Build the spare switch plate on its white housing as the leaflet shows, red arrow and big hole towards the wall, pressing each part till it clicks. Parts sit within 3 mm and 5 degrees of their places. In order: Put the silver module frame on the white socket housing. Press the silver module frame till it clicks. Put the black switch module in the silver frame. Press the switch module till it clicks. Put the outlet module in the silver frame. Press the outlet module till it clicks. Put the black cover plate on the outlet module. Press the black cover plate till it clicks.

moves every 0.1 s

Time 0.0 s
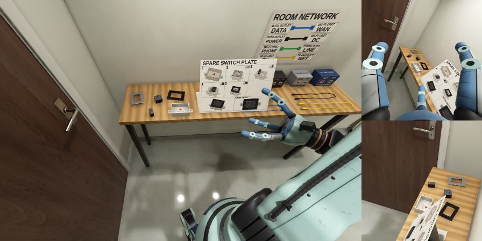C552 R563592328417506556556497583142t500418647i571541647m429541647e576511282

hold
B504501500
B515505500
B528511500
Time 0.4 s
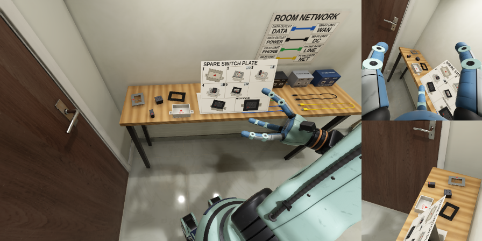C552 R563592329417506556556497583142t500418647i571541647m429541647e576511282

B541515500
B550518500
B553520500
B554520499
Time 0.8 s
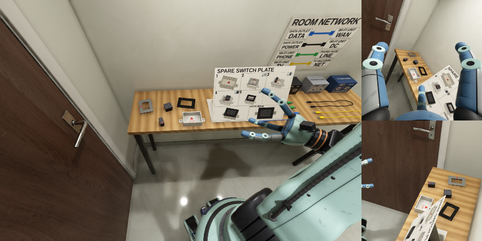C552 R563592328417506556556497583142t500418647i571541647m429541647e578511279

B550518499
B541515500
B531512500
B517506500
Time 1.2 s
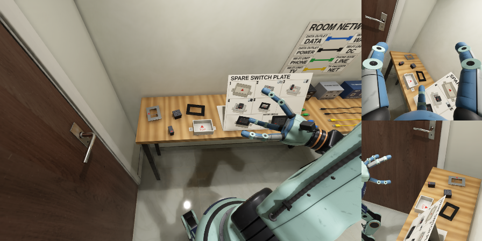C552 R563592328417507556556497583142t500418647i571541647m429541647e578511280

hold
hold
hold
hold
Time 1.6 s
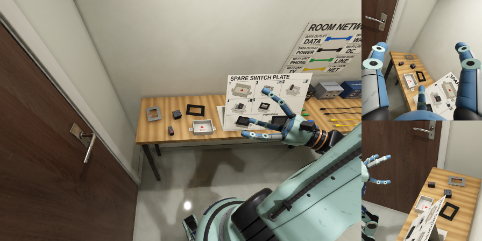C552 R563592328417506556556497583142t500418647i571541647m429541647e576511282

hold
hold
hold
hold
hold
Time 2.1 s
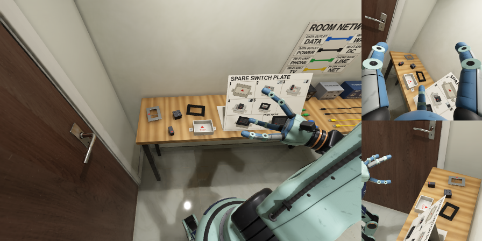C552 R563592328417506556556497583142t500418647i571541647m429541647e576511282

R494504505498496501500t500504500i496498500m504498500
R488508510495491501500t500512500i490494500m510494500
R483511515493489494500i490494500m510494500
R480512517492489484500t500510499i491495499m509495499
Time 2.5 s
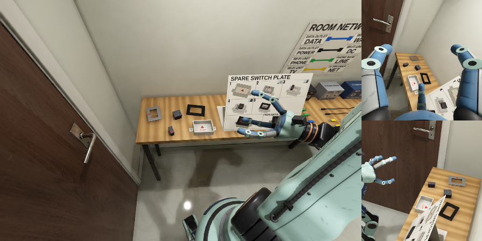C552 R558595332412512546546501589127t500428647i562536647m438536647e574512286

R479512516493491475500t500506500i492495500m508495500
R478512516495492469500t500505500i496498500m504498500
R478512516497494467500t500505500i496498500m504498500
R477513517498496465500t500505501i487493500m513493500
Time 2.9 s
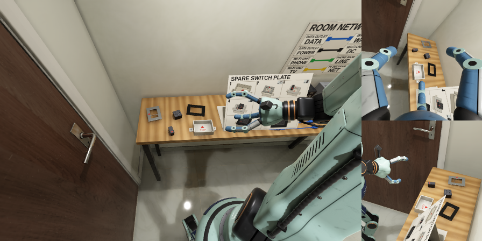C552 R548602339421552532533492594111t500436647i555532647m445532647e555506277

R473514519500499464500t500499500i498499500m502499500
R469517522504500464500t500502500i495497500m505497500
R465521525507502466500t500501500i505503500m495503500
R462523527511504470500t500501500
